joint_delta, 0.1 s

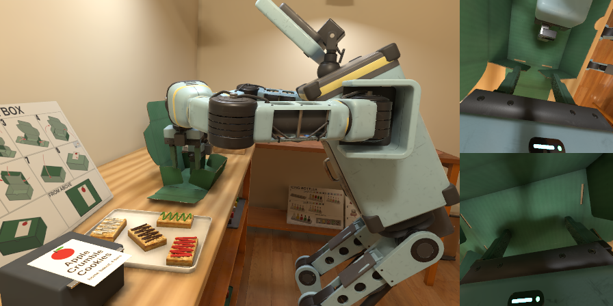R joints 125 10 -105 81 -83 76 -110, 539 -14 14, 0 0 -100, -1 -100 0, 109. L joints 117 32 -83 92 95 -88 -32, 542 123 84, -4 -17 -98, -100 3 4, 62. Torso joints 361. Base. Camera 287 994 326, 13 -97 -22, -99 -15 5

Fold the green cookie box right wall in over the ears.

R493495494494498499499501 L492491498476510494487478 B500500500
